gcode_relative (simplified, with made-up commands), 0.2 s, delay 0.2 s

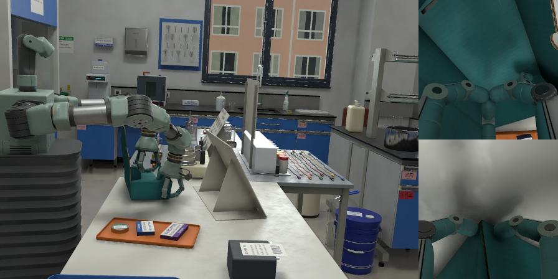R 536 -72 865, -20 2 -98, -97 -14 19, 30, tips 0 -23 132, 16 7 130, -25 13 135. L 461 12 942, -9 -13 -99, 100 2 -9, 3, tips 0 11 130, 7 -4 130, -8 -4 130. Base. Camera 278 -1675 1389, 25 95 -17, 97 -25 5

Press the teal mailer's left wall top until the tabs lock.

T1 G91 G1 X0.0 Y0.0 Z0.0 A0.0 B0.0 C0.0 S14.9
T2 G91 G1 X0.9 Y-38.5 Z4.2 A0.7 B0.5 C9.3 S0.0
T2 M100 (thumb) 0.0 -2.8 -0.6
T2 M100 (index) -1.0 0.5 -0.3
T2 M100 (middle) 1.7 1.6 -0.4
